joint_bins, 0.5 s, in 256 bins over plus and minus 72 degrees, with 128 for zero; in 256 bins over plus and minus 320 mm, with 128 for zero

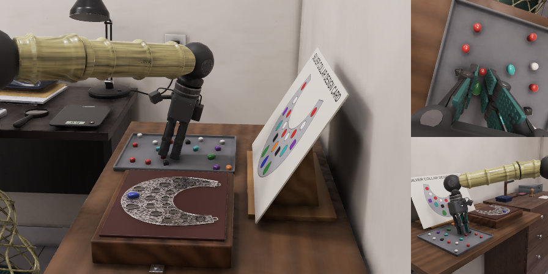R joints 108 28 71 89 -63 -91 -132, 752 -67 872, -26 -4 -96, -14 99 -1, 16. Torso joints 482. Base. Camera 1123 -1292 1380, -21 91 -35, 97 23 1

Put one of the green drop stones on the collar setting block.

128 129 130 128 128 126 128 20 129 128 128 128
